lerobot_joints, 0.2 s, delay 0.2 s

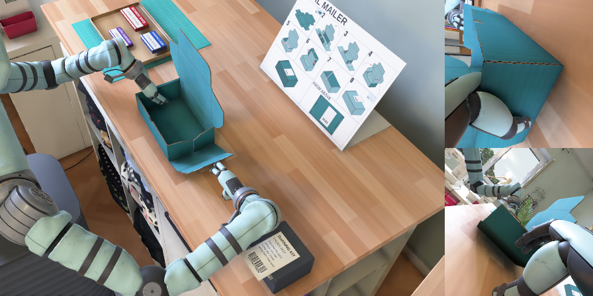R joints 42 53 -9 73 159 -106 -41, 517 -274 50, 3 58 -81, 4 81 58, 60, tips 12 3 104, 17 76 106, 3 76 105. L joints 45 35 -21 111 83 -91 -22, 538 109 20, 53 5 -84, -5 100 2, 4, tips 11 -33 103, 16 -48 104, 3 -49 105. Torso joints 220. Base. Camera 142 -912 1108, 33 54 -78, 86 -52 0
{"right_j1.pos": 41.7, "right_j2.pos": 53.1, "right_j3.pos": -9.4, "right_j4.pos": 73.3, "right_j5.pos": 158.9, "right_j6.pos": -106.2, "right_j7.pos": -41.4, "right_grip.pos": 74, "right_thumb_x.pos": 12.2, "right_thumb_y.pos": 3.4, "right_thumb_z.pos": 104.5, "right_index_x.pos": 17.4, "right_index_y.pos": 75.5, "right_index_z.pos": 105.5, "right_middle_x.pos": 3.3, "right_middle_y.pos": 75.5, "right_middle_z.pos": 105.4, "left_j1.pos": 45.1, "left_j2.pos": 35.4, "left_j3.pos": -21.0, "left_j4.pos": 110.6, "left_j5.pos": 82.8, "left_j6.pos": -91.0, "left_j7.pos": -21.9, "left_grip.pos": 4, "left_thumb_x.pos": 10.9, "left_thumb_y.pos": -32.6, "left_thumb_z.pos": 103.3, "left_index_x.pos": 16.3, "left_index_y.pos": -48.0, "left_index_z.pos": 104.3, "left_middle_x.pos": 3.5, "left_middle_y.pos": -49.4, "left_middle_z.pos": 105.2, "t1.pos": 219.8, "forward.pos": 0.0, "left.pos": 0.0, "turn_left.pos": 0.0}

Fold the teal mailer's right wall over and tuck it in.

{"right_j1.pos": 41.7, "right_j2.pos": 46.6, "right_j3.pos": -5.5, "right_j4.pos": 78.6, "right_j5.pos": 154.2, "right_j6.pos": -101.9, "right_j7.pos": -37.3, "right_grip.pos": 75, "right_thumb_x.pos": 12.2, "right_thumb_y.pos": 3.0, "right_thumb_z.pos": 104.5, "right_index_x.pos": 17.4, "right_index_y.pos": 75.8, "right_index_z.pos": 105.5, "right_middle_x.pos": 3.4, "right_middle_y.pos": 75.8, "right_middle_z.pos": 105.4, "left_j1.pos": 44.7, "left_j2.pos": 35.1, "left_j3.pos": -21.0, "left_j4.pos": 110.3, "left_j5.pos": 82.2, "left_j6.pos": -90.5, "left_j7.pos": -22.6, "left_grip.pos": 0, "left_thumb_x.pos": 16.5, "left_thumb_y.pos": -63.5, "left_thumb_z.pos": 86.3, "left_index_x.pos": 16.7, "left_index_y.pos": -29.4, "left_index_z.pos": 95.5, "left_middle_x.pos": 4.0, "left_middle_y.pos": -37.8, "left_middle_z.pos": 100.2, "t1.pos": 221.2, "forward.pos": 0.0, "left.pos": 0.2, "turn_left.pos": 0.0}
